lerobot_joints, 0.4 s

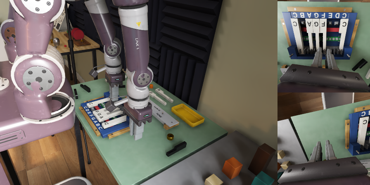R joints 12 10 44 118 0 9 -13, 303 -242 79, 0 0 -100, -1 100 0, 16. L joints -32 20 39 100 0 20 23, 345 10 78, 0 0 -100, 16 99 0, 16. Torso joints 701. Base. Camera 16 -668 541, 48 71 -50, 84 -54 5
{"right_j1.pos": 12.3, "right_j2.pos": 9.7, "right_j3.pos": 44.5, "right_j4.pos": 117.5, "right_j5.pos": 0.4, "right_j6.pos": 8.5, "right_j7.pos": -13.1, "right_grip.pos": 17, "left_j1.pos": -32.1, "left_j2.pos": 20.3, "left_j3.pos": 39.4, "left_j4.pos": 99.9, "left_j5.pos": 0.0, "left_j6.pos": 20.4, "left_j7.pos": 22.6, "left_grip.pos": 17, "t1.pos": 701.2, "forward.pos": 0.0, "left.pos": 0.0, "turn_left.pos": 0.0}

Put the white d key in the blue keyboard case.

{"right_j1.pos": 12.4, "right_j2.pos": 9.6, "right_j3.pos": 44.5, "right_j4.pos": 117.6, "right_j5.pos": 0.4, "right_j6.pos": 8.5, "right_j7.pos": -13.1, "right_grip.pos": 17, "left_j1.pos": -25.1, "left_j2.pos": 37.2, "left_j3.pos": 29.1, "left_j4.pos": 78.3, "left_j5.pos": -0.1, "left_j6.pos": 35.3, "left_j7.pos": -22.7, "left_grip.pos": 28, "t1.pos": 701.2, "forward.pos": 0.1, "left.pos": 0.0, "turn_left.pos": 0.0}
